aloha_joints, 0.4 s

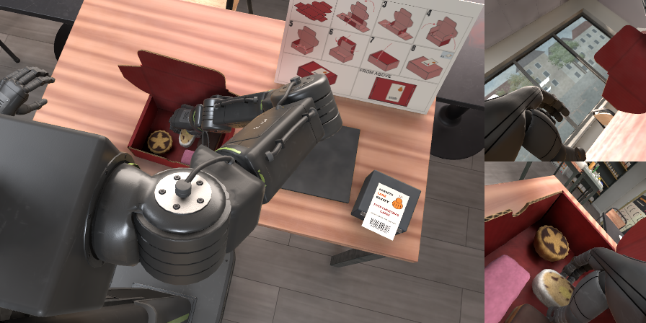R joints 59 26 -126 82 35 -5 18, 374 -53 819, 7 -1 -100, 13 99 0, 36, tips 12 13 104, 20 61 105, 5 62 105, -9 36 47, -18 35 42. L joints -48 36 1 121 0 14 20, 331 231 1014, 66 -25 -70, -62 34 -71, 48, tips 13 -9 104, 17 -69 106, 3 -70 105, -10 -70 102, -23 -72 92. Torso joints 926. Base. Camera 25 -288 1812, 29 7 -95, 22 -98 -1
[-0.840, 0.623, 0.014, 2.112, -0.004, 0.250, 0.349, 0.59, 0.013, -0.009, 0.104, 0.017, -0.069, 0.106, 0.003, -0.070, 0.105, -0.010, -0.070, 0.102, -0.023, -0.072, 0.092, 1.032, 0.454, -2.206, 1.425, 0.610, -0.080, 0.320, 0.44, 0.012, 0.013, 0.104, 0.020, 0.061, 0.105, 0.005, 0.062, 0.105, -0.009, 0.036, 0.047, -0.018, 0.035, 0.042, 0.926, 0.000, 0.000, 0.000]

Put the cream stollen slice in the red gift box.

[-0.840, 0.623, 0.015, 2.112, -0.004, 0.250, 0.349, 0.59, 0.013, -0.010, 0.105, 0.017, -0.069, 0.106, 0.003, -0.069, 0.105, -0.010, -0.069, 0.102, -0.023, -0.071, 0.092, 1.034, 0.457, -2.205, 1.429, 0.609, -0.082, 0.320, 0.50, 0.012, 0.010, 0.104, 0.020, 0.064, 0.105, 0.005, 0.065, 0.105, -0.009, 0.035, 0.047, -0.018, 0.035, 0.042, 0.926, 0.000, 0.000, 0.000]
